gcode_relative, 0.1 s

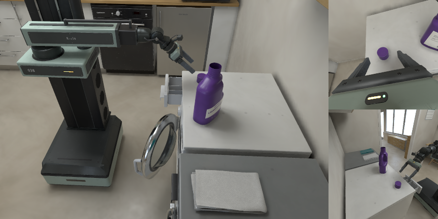R 27 772 958, -2 74 -68, 100 3 0, 95. Camera 1145 663 1656, -73 -3 -68, -4 100 1

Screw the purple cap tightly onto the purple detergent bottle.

G91 G1 X-0.1 Y0.2 Z2.3
